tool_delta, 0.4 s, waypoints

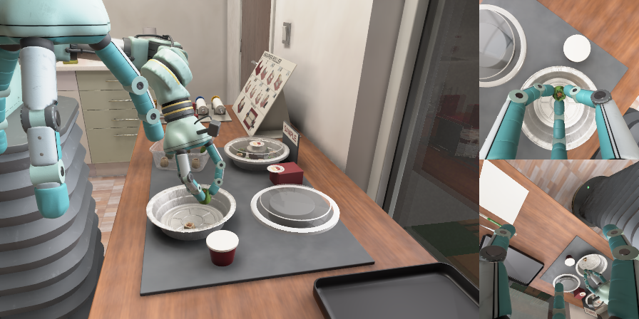R -143 112 265, 0 100 0, -29 0 96, 142, tips 0 -82 147, 71 41 147, -71 41 147. L -67 328 575, 29 91 -28, -25 -21 -95, 18, tips 0 17 146, 15 -9 145, -15 -8 145. Base. Camera 425, 1 41 91, 100 -2 0

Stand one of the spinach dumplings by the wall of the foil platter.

R500501500 L496499512499501500485t500499499i498501500m503501499 B500500500
